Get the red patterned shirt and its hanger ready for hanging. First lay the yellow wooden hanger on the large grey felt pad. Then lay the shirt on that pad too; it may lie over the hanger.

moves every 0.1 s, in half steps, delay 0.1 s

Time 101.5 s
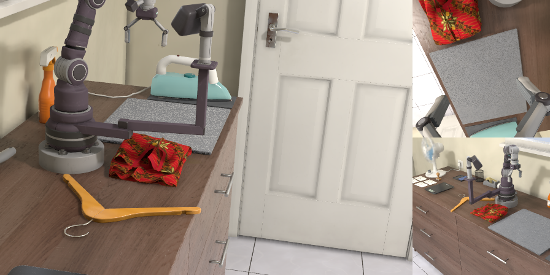C520 R465604712500600500401500516092e433568678

hold
R499506482500504500500
R498514455500512500500
R498526419500522500500
R496536389500530500497
R496542368500536500500
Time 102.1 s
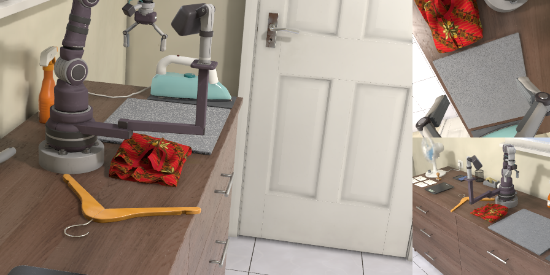C520 R465608701501600501403500525090e428566671

R492546355499538502500
R490546353498540501500
R485544350496540501500e447504473
R481540350496542501500e456506477
R472536350498540501497e467506478
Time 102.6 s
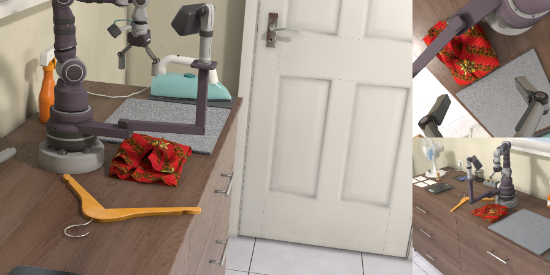C520 R463617672500600501414500551089e416566663

R464532350498542501500e474506480
R454530351496542501495e480506481
R447532355496542501500e490506478
R445538357498540501500e501502483
R455540376500536500500
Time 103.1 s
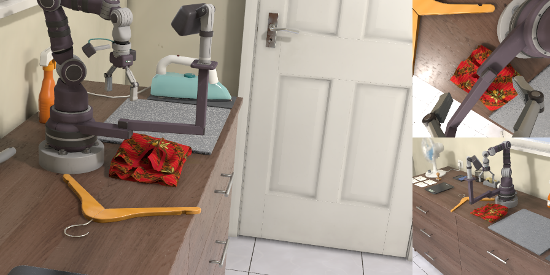C520 R454623642501600502432499573084e412567659

R471536402499528498500
R484532428498522499500
R493528440499518498500e538496496
R497524445499516496500e531500483
R502526441498516494500e515510458
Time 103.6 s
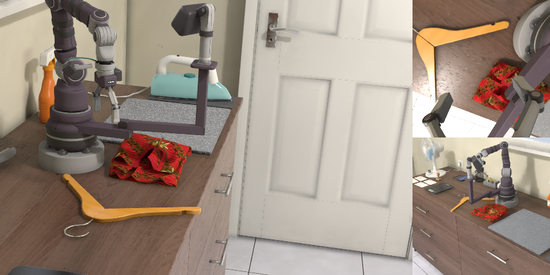C520 R450630626503600504445499583084e418567657

R510536431498520494500e504524424
R515552421501524496500
R523566411503526495500
R530580400503528495500
R536590392503528495500
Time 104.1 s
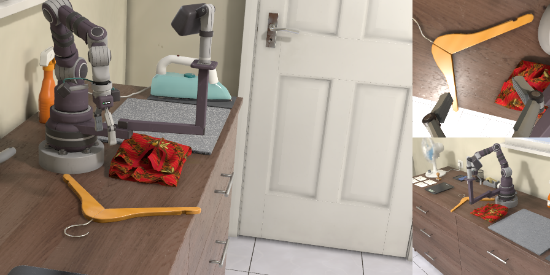C520 R453640610509600504458500591084e421575639

R536598392500528494500e551600407
R531594404501522496500e550604426
R522580423499518496500e543594446
R514558446
R508534469
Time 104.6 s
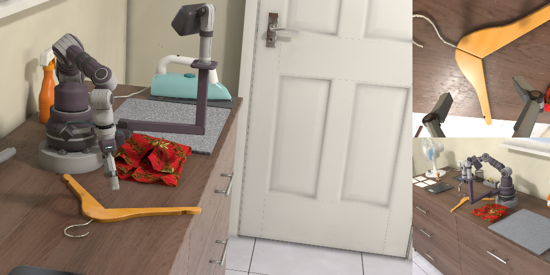C520 R459657593512599505471499596084e429591625

hold
hold
hold
hold
R502520499
R504540499
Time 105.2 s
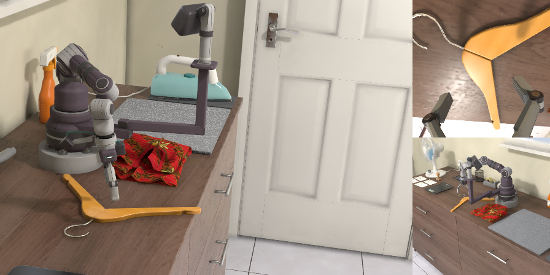C520 R460660590513599504473500596084e431596623

R504554501
R504556501
R504550501
R502542501
R502528499
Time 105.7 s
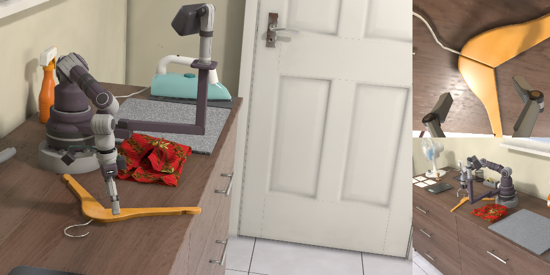C520 R460669590513599504473500596084e432601622

hold
hold
R500502500499500498460
R500500500499500498460
R500500500500500500460
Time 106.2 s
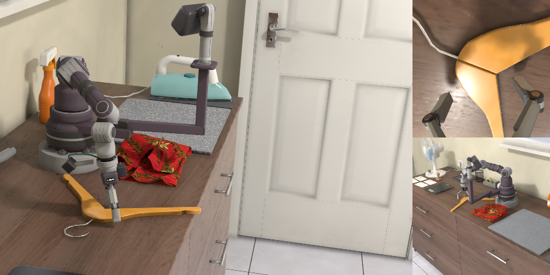C520 R461673590513599503473500596084e432603621

R500500500500500500460
R500500500500500500460
R500500500500500500460
R500500500500502500460
R500500500500500500460
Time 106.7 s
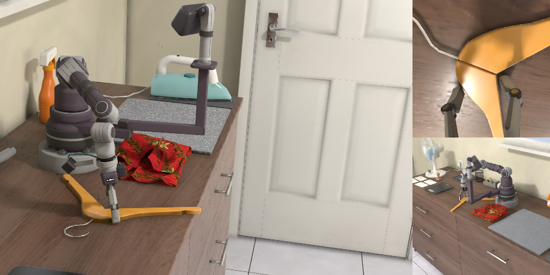C520 R461673590513599503473500596047e432603621

R500500500500500500490
R500500500500500500490
R500500500500500500490
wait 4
R500478500
R501454502
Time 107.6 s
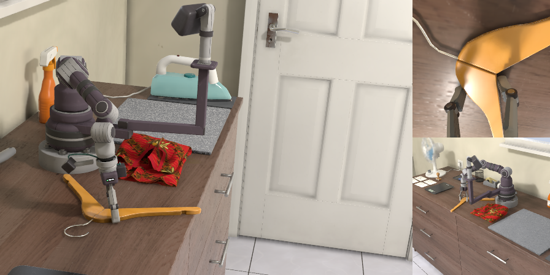C520 R461673590513599503473500596047e432603621

R497430505502496499500
R496418509502492499500
R495424512502490499500
R496438514500490500500e493468512
R496462509
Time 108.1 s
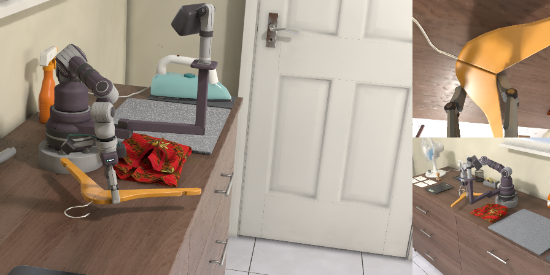C520 R460659592513599504469500595047e430594624

hold
hold
hold
hold
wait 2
Re504490505
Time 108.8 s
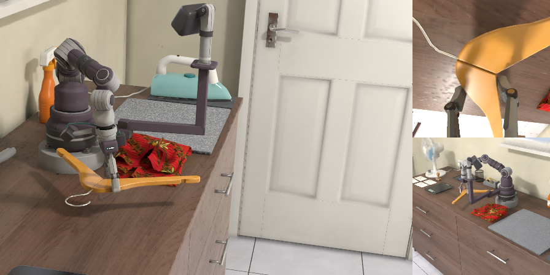C520 R460655593513599504467500595047e430593624

hold
R498490507500494500500e502474514
R493464521500482500500e494458522
R487436537500468500500e486440537
R482406555502452499500
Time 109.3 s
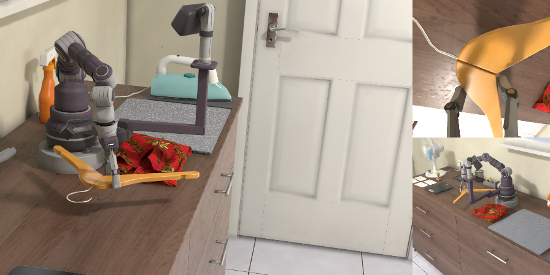C520 R459652594513599505462501593047e430589626

R479388572502438501500
R476382586502430501500
R476392598502426501500
R478412608502422499500
R482438605501428502500
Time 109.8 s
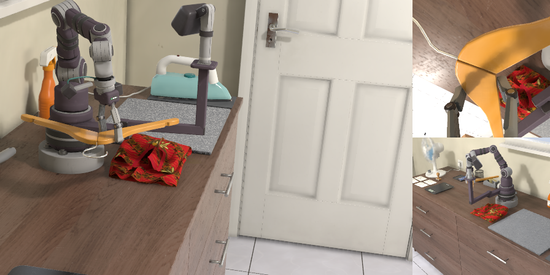C520 R455628612510599510423501563047e424571644

R488464584501446502500
R492482560501462504500
R497492542502474501500
R499494534502480501500
R500494531500482500500
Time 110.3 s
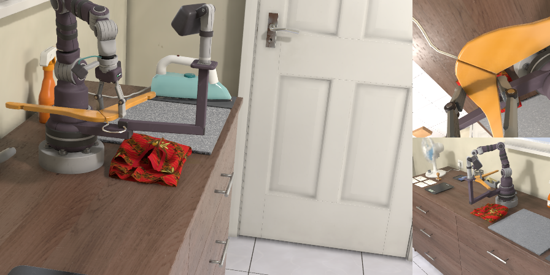C520 R454624625506599513408500539047e421567655

R498496530500482500500e505492534
R498496532500482500500e507494533
R498496532502482501500e506496529
R501498541502478501500e491498519
R507498560502468501500
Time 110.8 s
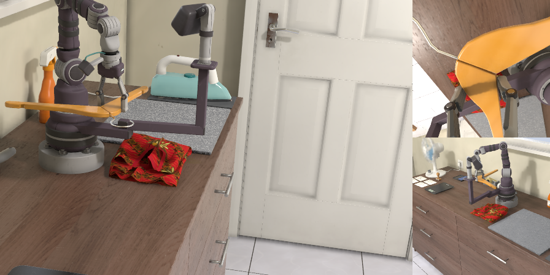C520 R454623630504599513404500528047e422566660

R510498580502456499500
R515496604500446500500
R519498626500436500500
R523502641500432500500
R526504651500432500500
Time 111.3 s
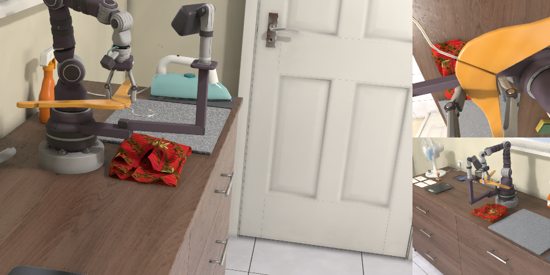C520 R458623652498599513401500489047e414567661

R531508653502438499500
R539510653502446499500
R554510649504456499500
R570510645504468499500
R582512637504480499500
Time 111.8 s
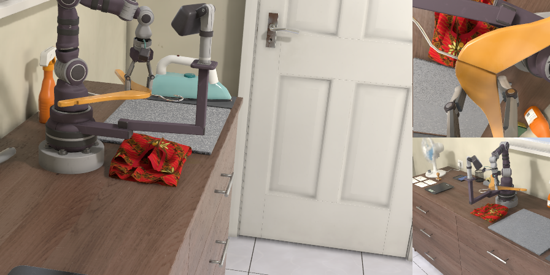C520 R466624680494599511410499456047e422566663

R591514630
R593520625502500499500
R595526625502512499500
R588542623504526499500
R578560622506542498500
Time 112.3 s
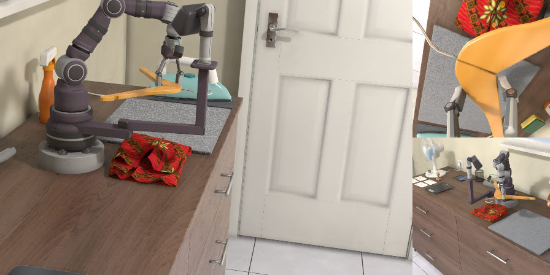C520 R486629708494599510410499456047e451578681

R557584615506554498500
R533608603504562499500
R512624588501562498500
R499632569499556498500
R493624550499544498500
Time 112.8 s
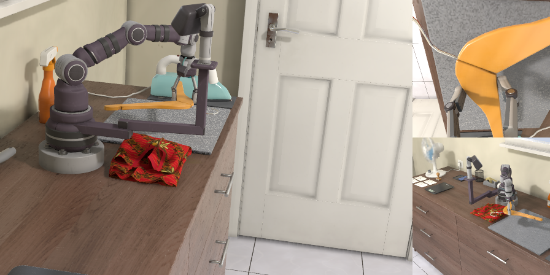C520 R493650728498599514400499494047e459595692

R494606531499530498500
R496586516499518498500
R498568507499508498500
R499550502499502498530
hold
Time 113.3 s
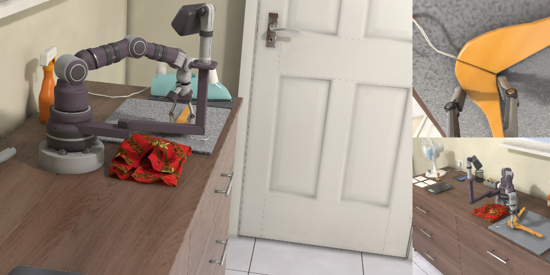C520 R492667732501599514400500508047e459603696

hold
hold
hold
hold
hold
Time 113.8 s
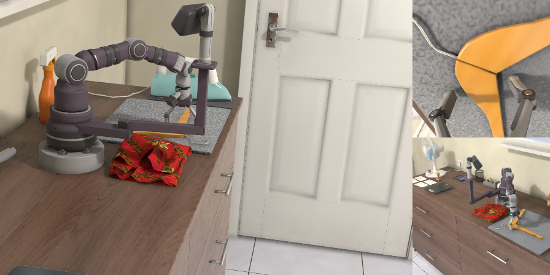C520 R492669732501599514400500508077e459605697

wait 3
R499472498500502500500
R498446494500506500500
R495432481499518496500
R491434467496534493500
R488450458493546491500
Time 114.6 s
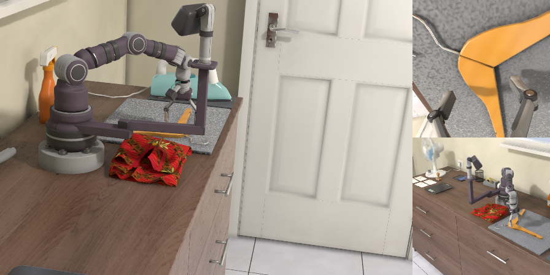C520 R492663731502599514401501511077e458599696

R485468452493554491503
R484480450492558492500
R483486449489560491500
R484486450489560491500
R484486450488560493500
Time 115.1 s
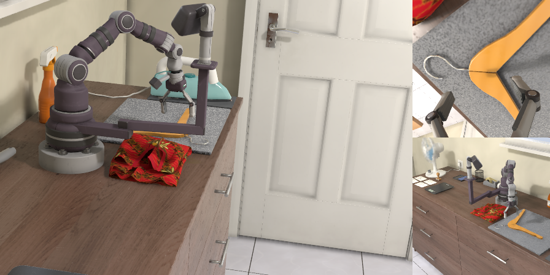C520 R489655720513599505414509549080e448584694

R482488451488560493500
R483490449486560496500
R482492451486560496500
R484496450487558497500
R482502451487558497500
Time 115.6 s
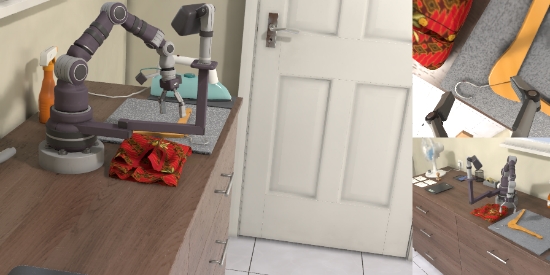C520 R485653710516598490442518580080e445580693

R482508451487556497500
R483512453487556499500
R485514452488556501500
R485514452488556501500
R483514453487554504500
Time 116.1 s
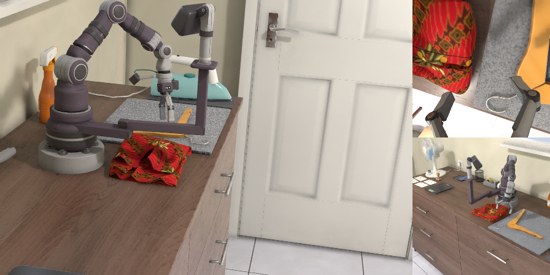C520 R482655701511597477474525593080e445580693

R483514455487554504500
R484514457488552503500
R487512462490544503500
R489510470493534504500
R493506481495522504500
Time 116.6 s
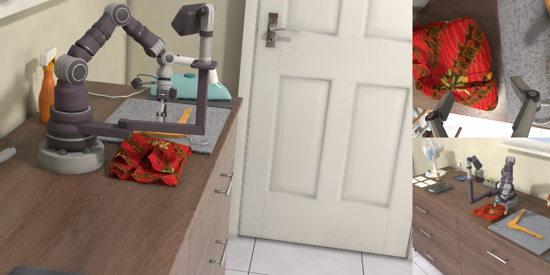C520 R479658692497594467511533594080e448582691

hold
hold
hold
hold
R499518488
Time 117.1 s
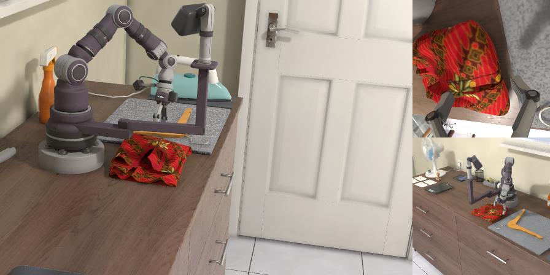C520 R478658690493594466517535592080e449582691

R496534478
R494546473
R495546474
R497544480
R498538484
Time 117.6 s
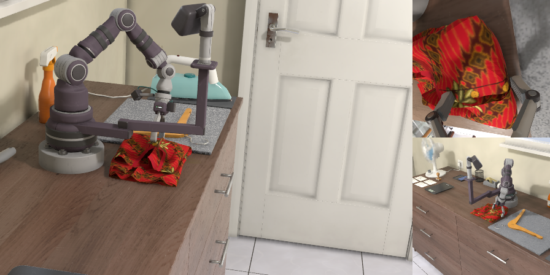C520 R477666685493594466517535592080e452585691

R499526490
hold
hold
R500502500502500499490
R500500500502500499490
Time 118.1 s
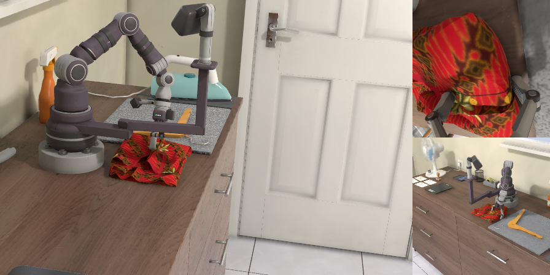C520 R477670684493594466517534592080e453587692

R500500500500500500490
hold
R500500500500500500490
R500500500500500500490
R500500500500500500490
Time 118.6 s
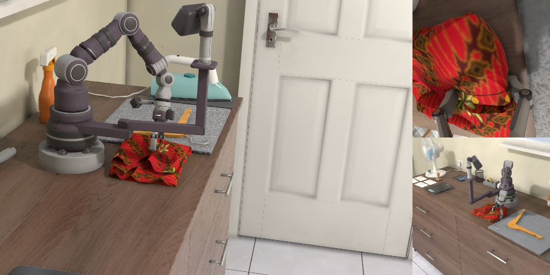C520 R477670684493594466517534592068e453587692

R500500500500500500490
R500500500500500500490
R499500498500500500490
R499500498500500500490
R500502500500500500490
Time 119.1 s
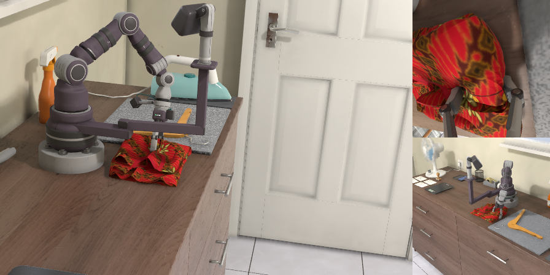C520 R477670684493594466517534592053e453587692

R500502500500500500490
R500502500500500500490
R500500500500500500490
R500500500500500500490
R500500500500500500490
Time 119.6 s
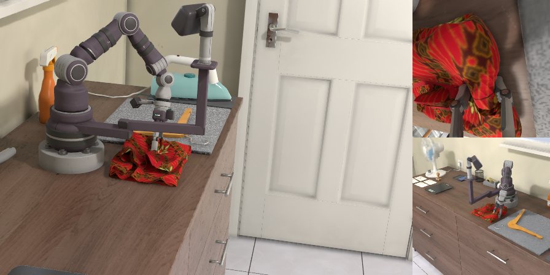C520 R477669684493594466517534592030e453587692

R500502500500500500490
R500502500500500500490
R499502498500500500490
R499504498500500500490
R499504498500500500490
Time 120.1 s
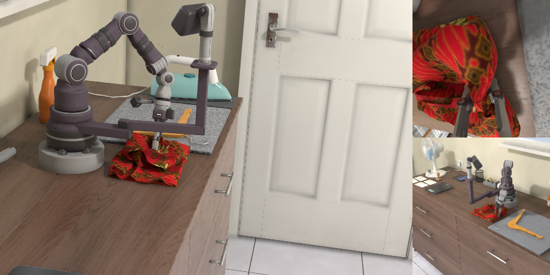C520 R477669684493594466517535592017e453586692

R500506500502500499491
R500506500502500499492
R500506500502500499492
R500506500502500499492
hold
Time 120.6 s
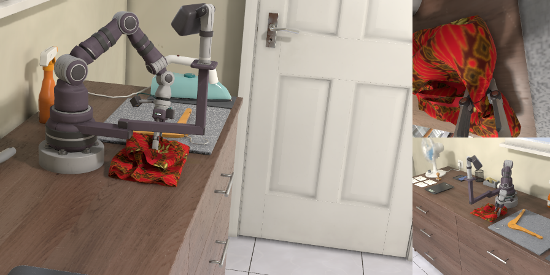C520 R477669684493594466517535592014e453586691

hold
R501482512
R503456526
R503428541509498495500
R499410550519498493494
R492402554532498489494
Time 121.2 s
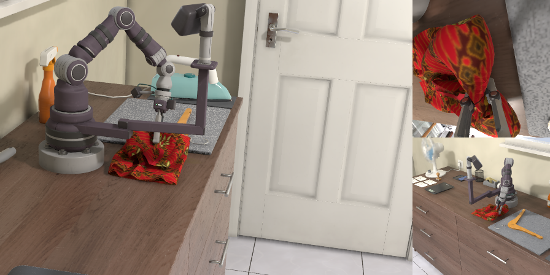C520 R477659689495595470517530594012e449581690

R487400556542500486494
R483396557549500482500
R483390557551498482500
R482382555547498481500
R481376551543498482500
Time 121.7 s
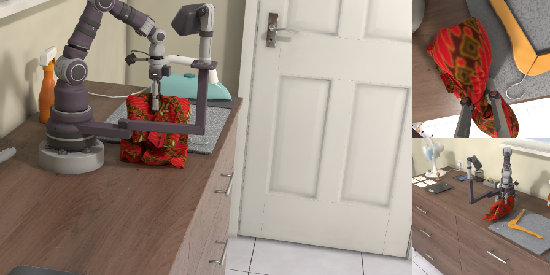C520 R475638701507600501518498598011e436569677

R482374547535498484500
R485378542529500486500
R489394534523500487500
R491416526518500491500
R494446516
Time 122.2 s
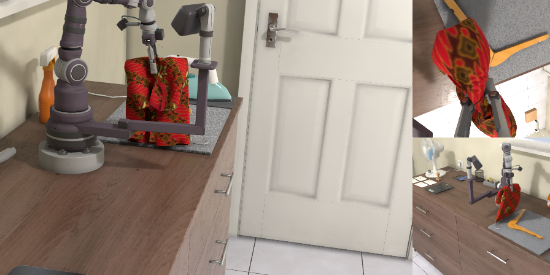C520 R472615709517596520517477596011e426566670

hold
hold
hold
hold
R499502504
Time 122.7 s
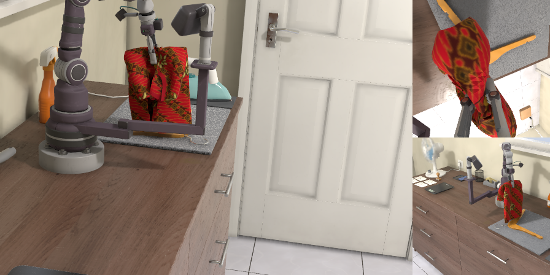C520 R471612710518596522516475595011e426566669

R504516522501500498500
R508536543503500497500
R513558567506498498500
R515572583508498498500
R516582593510498497500
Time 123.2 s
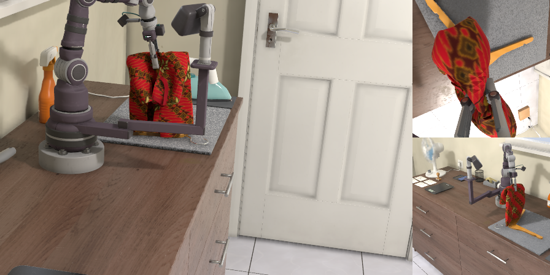C520 R473619719519595524516473595011e431567675

R517584597510500497500
R515584598510500497500
R514584596510500497500
R515584591509500495500
R516586585
